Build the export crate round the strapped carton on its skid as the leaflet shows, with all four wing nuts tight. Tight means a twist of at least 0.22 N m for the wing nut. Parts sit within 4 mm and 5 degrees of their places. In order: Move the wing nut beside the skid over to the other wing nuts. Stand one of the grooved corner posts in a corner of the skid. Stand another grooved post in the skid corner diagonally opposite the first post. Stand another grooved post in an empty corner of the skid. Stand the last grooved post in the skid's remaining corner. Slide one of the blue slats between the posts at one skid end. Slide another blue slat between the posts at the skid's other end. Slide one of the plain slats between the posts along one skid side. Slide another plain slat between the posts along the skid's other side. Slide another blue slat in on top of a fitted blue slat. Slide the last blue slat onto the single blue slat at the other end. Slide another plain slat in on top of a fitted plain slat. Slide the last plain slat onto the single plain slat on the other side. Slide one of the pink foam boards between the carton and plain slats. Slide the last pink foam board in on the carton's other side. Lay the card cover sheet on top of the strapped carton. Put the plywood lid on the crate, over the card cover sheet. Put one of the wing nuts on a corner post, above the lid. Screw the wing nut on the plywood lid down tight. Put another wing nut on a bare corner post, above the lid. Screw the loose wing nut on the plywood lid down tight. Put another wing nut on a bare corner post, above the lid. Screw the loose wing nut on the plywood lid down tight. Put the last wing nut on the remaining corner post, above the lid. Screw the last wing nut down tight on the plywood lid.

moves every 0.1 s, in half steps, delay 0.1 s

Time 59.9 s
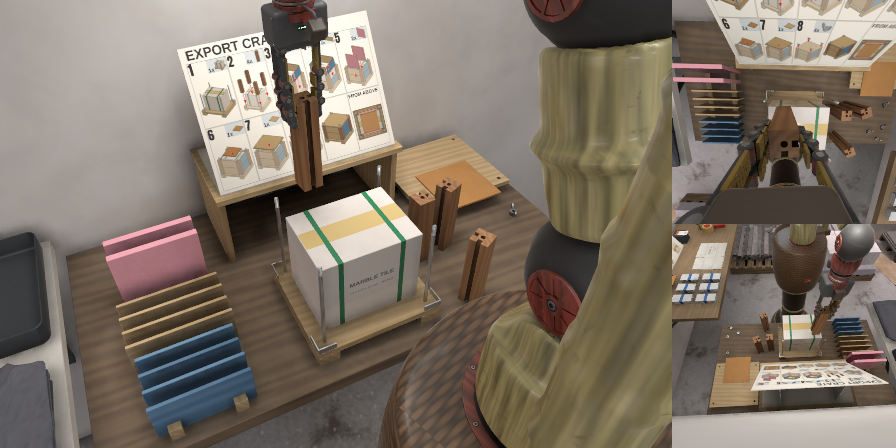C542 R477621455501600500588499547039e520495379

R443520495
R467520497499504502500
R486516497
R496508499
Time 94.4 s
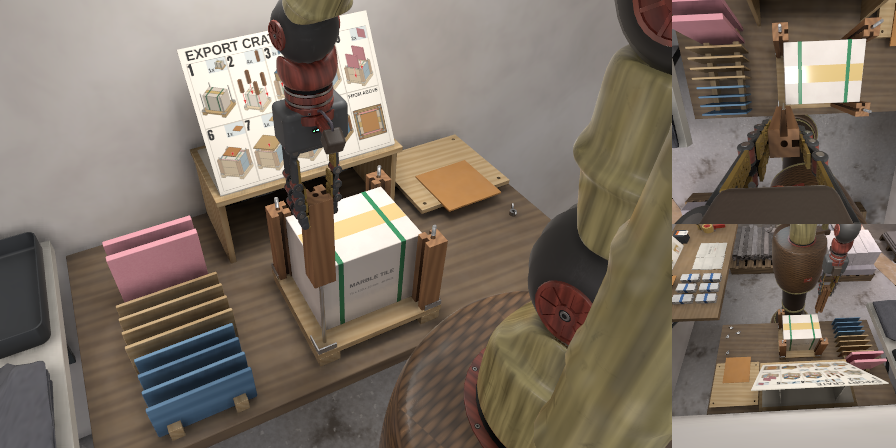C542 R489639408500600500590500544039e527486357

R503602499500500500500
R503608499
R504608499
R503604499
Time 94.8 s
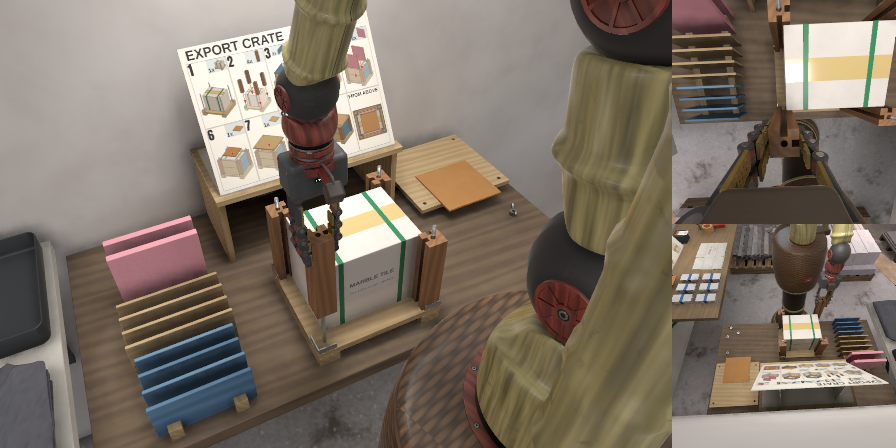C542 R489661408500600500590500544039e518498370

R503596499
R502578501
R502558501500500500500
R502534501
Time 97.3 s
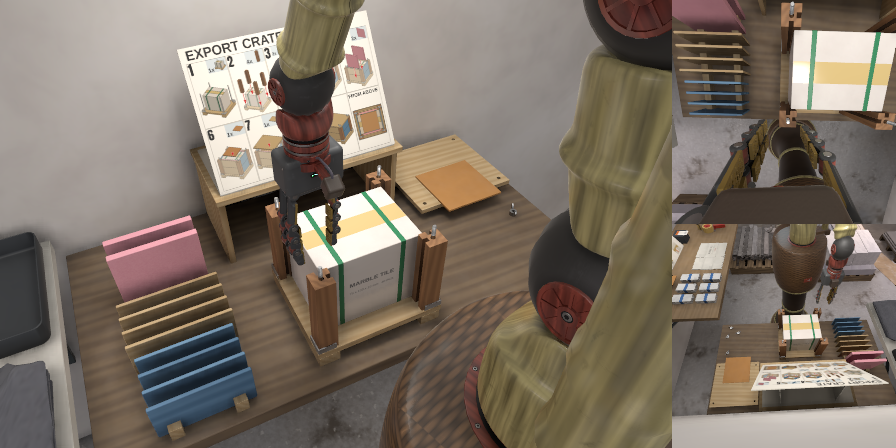C542 R485650405500600501584500555051e520492361

R425544455498436499489
R417570448498428499500
R413582445499424502493
R412588444499420502500
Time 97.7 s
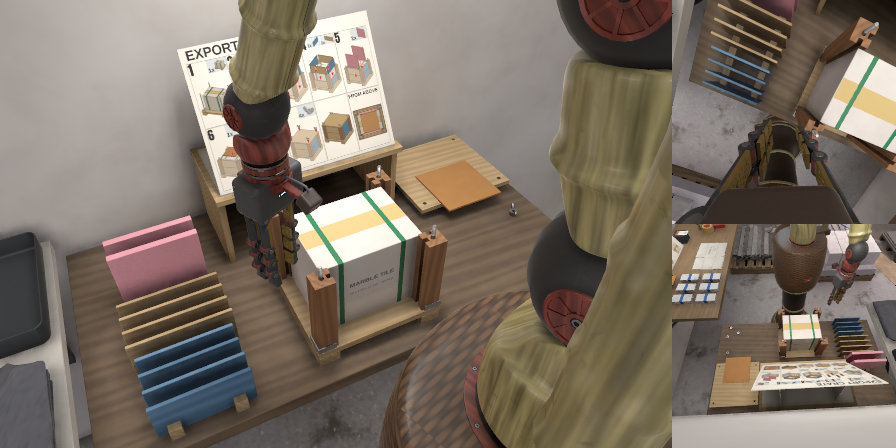C542 R472657397501600500557499582038e510497362

R412588442499420504494
R412588444499422504500
R415588445499424504495
R424586450499432502500
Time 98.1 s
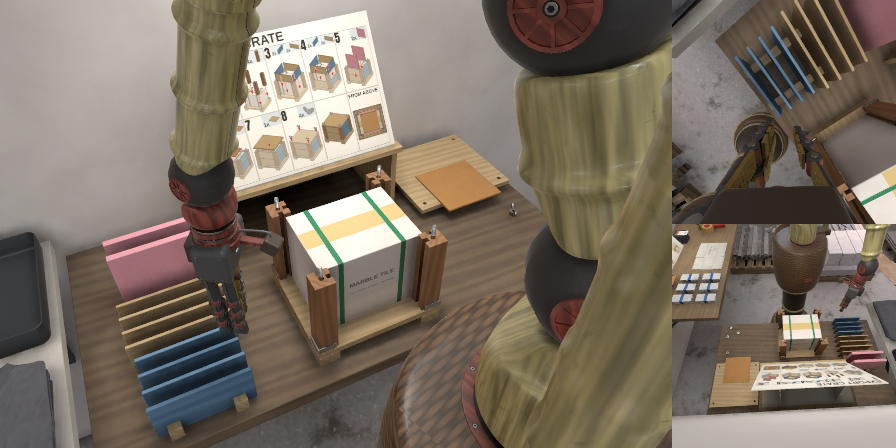C542 R452678385501600500500500600028e487515362

R434580458499442502500
R450568468499456504500
R465554477499466504500
R481538487499480504500
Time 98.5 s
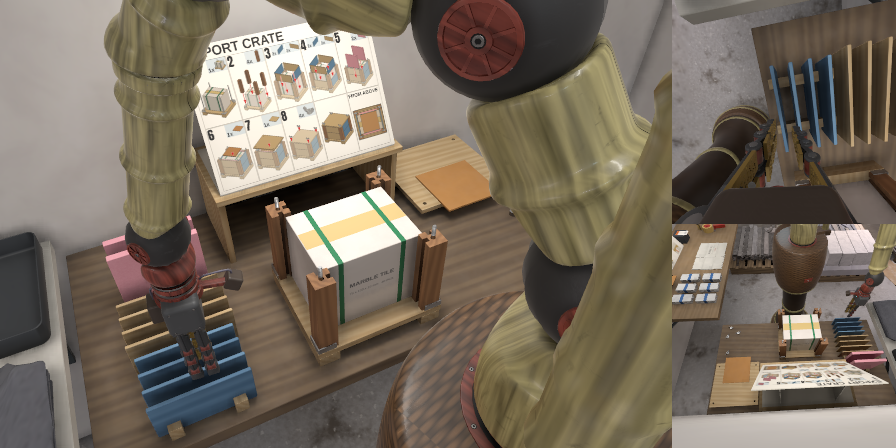C542 R440692377502600500466501594025e477526360

R492524493
R498510499501498503500
hold
hold
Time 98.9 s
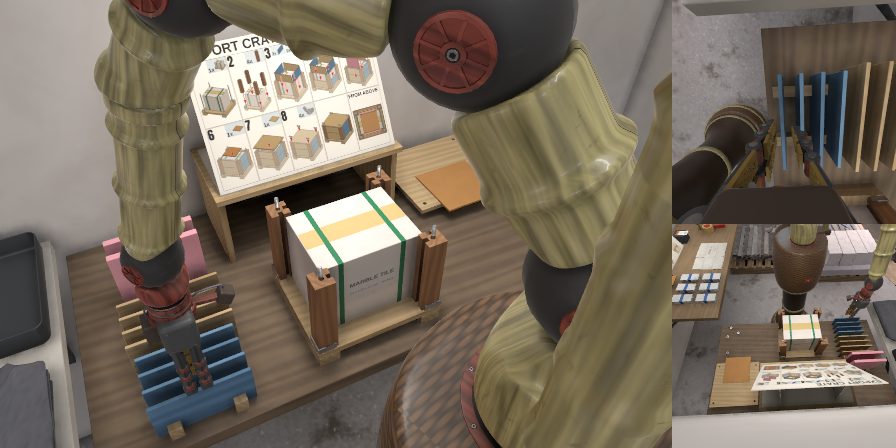C542 R437698376501600499457501590025e473532359

hold
R503500499
R503506497
R504516495
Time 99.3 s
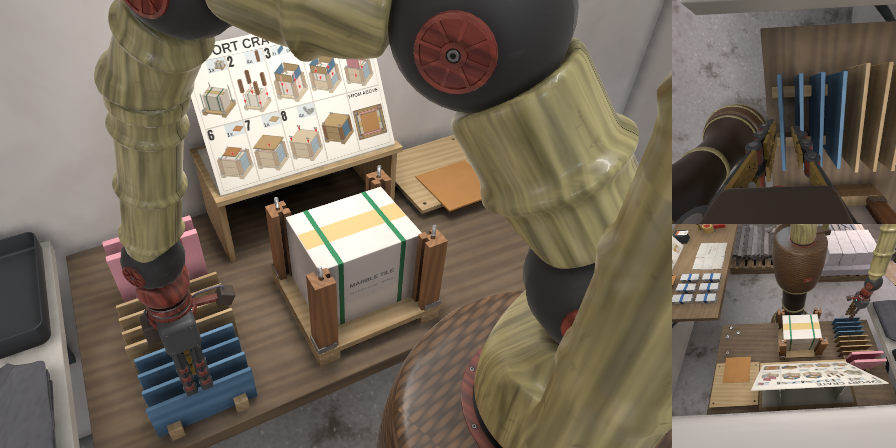C542 R437699375500600500457500590025e473532359

R503522497499498502500
R503526497
R503524499501500503482
R503518499
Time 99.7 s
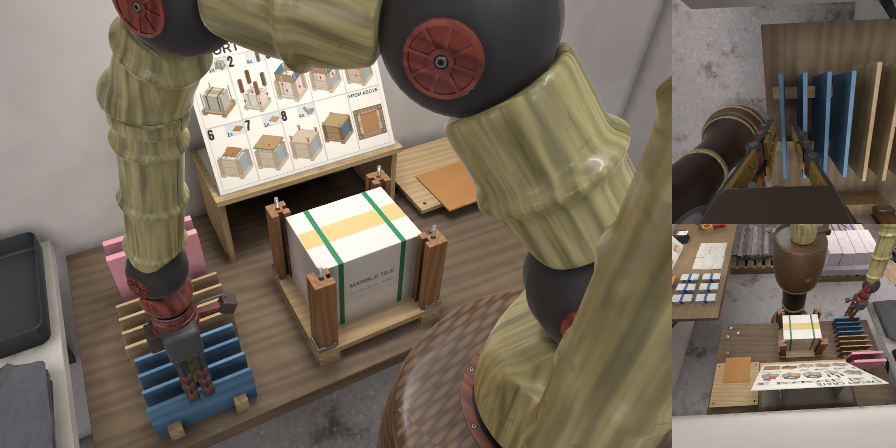C542 R437704375500600500456500590025e471537360

R503510499
hold
hold
hold
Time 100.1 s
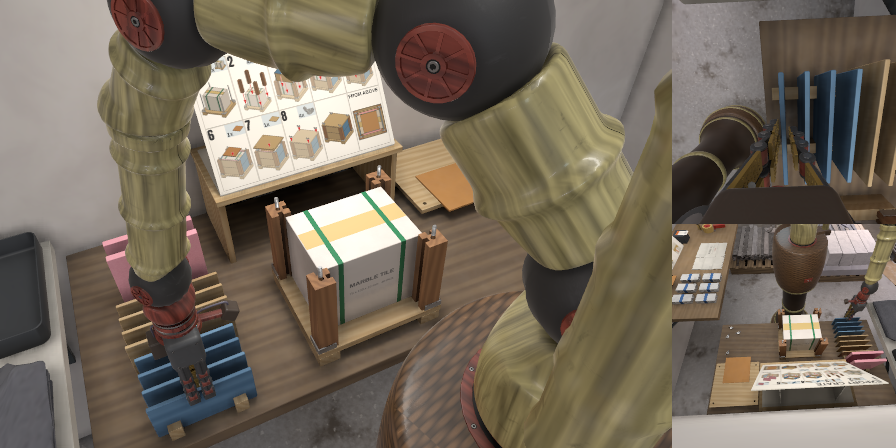C542 R437706375499600500457500590011e471538360

hold
hold
R503498499500500500497
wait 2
R502488501
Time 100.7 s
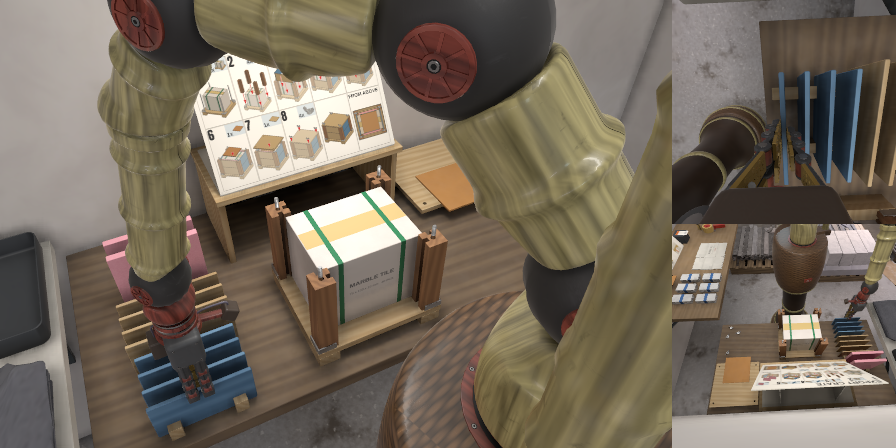C542 R437706375499600500457500590007e471538360

R502474501
R502448501
R504426499
R505400504500502500500
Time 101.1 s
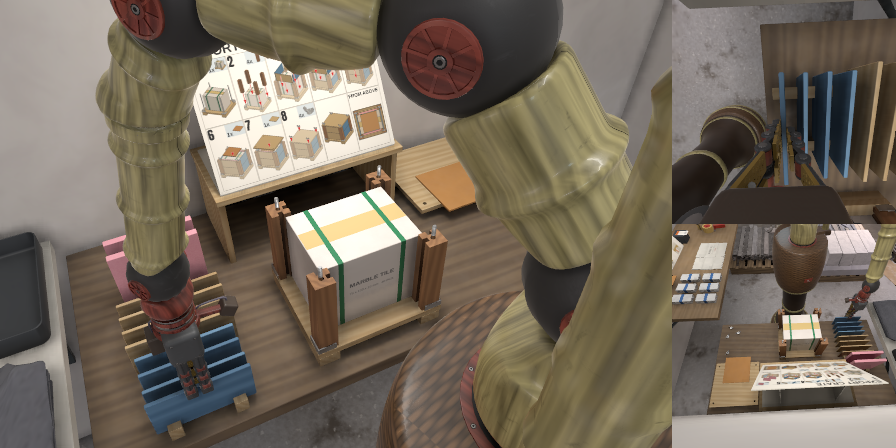C542 R437700375499600500457499590007e474531359

R511386510500508500500
R521374526500518500500
R532374541498532499500
R545380560498546499500
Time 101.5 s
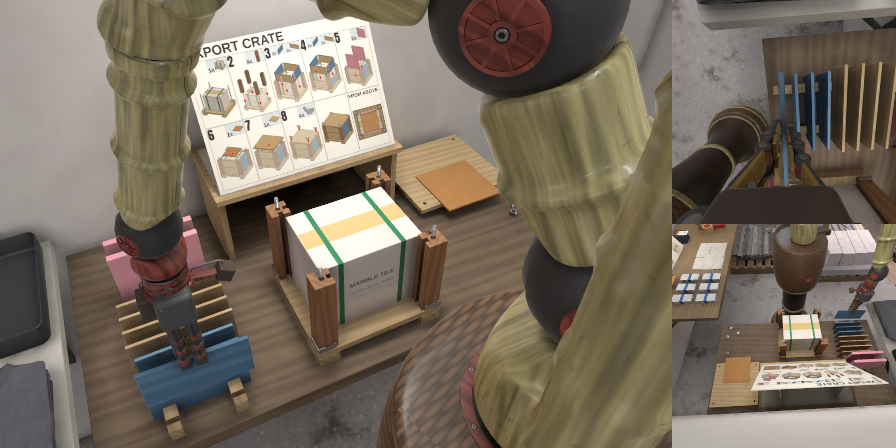C542 R439678378498600501464499593007e486513357

R557390575499558497500
R567400589499572497500
R576408598501580498500
R580412604501584498500
